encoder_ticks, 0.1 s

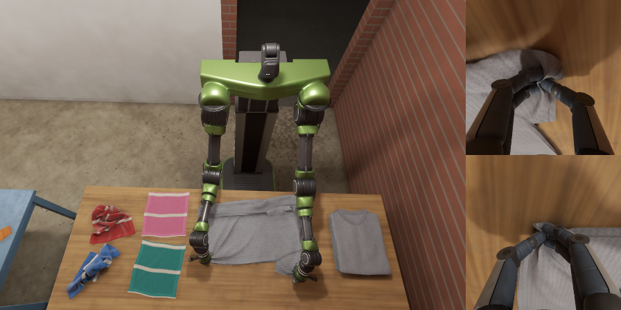R joints 10 25 72 19 -61 149, 682 -290 798, 1 0 -100, -96 -29 -1, 0, tips 0 -5 145, 12 6 147, -12 6 145. L joints 1 43 40 23 -49 143, 767 197 795, 0 0 -100, 89 -45 0, 0, tips 0 4 140, 12 -8 144, -12 -8 144. Torso joints 599. Base. Camera 798 -151 2293, -46 1 -89, 1 100 0
2158,2334,2868,2269,1352,3747,0,0,-5,145,12,6,147,-12,6,145,2058,2542,2507,2315,1488,3669,0,0,4,140,12,-8,144,-12,-8,144,599,0,0,2048

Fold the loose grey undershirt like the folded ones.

2158,2331,2866,2268,1353,3746,0,0,21,129,12,-17,135,-12,-10,137,2060,2538,2507,2316,1488,3667,0,0,-10,132,12,5,138,-12,5,138,599,0,0,2048
